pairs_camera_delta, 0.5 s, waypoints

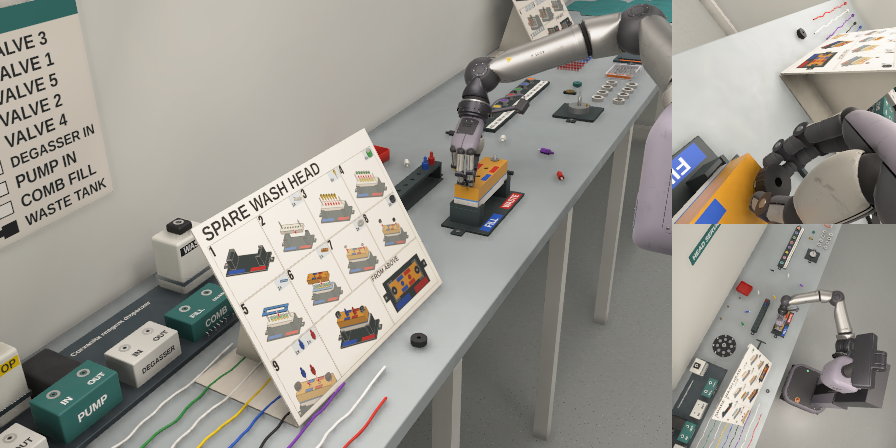R 260 -89 1490, 6 89 46, -48 43 -77, 17, tips 12 24 104, 20 53 105, 5 55 105, -8 36 47. Base. Camera 711, -5 -89 -45

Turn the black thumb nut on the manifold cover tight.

position x=-1 y=+0 z=+0 rotation rx=+1.1 ry=+24.9 rz=+13.8 grip=+2 thumb thumb_x=+0 thumb_y=-2 thumb_z=+0 index index_x=+0 index_y=+2 index_z=+0 middle middle_x=+0 middle_y=+2 middle_z=+0 ring ring_x=+0 ring_y=+0 ring_z=+0 | base forward=+0 left=+0 turn_left=+0.0
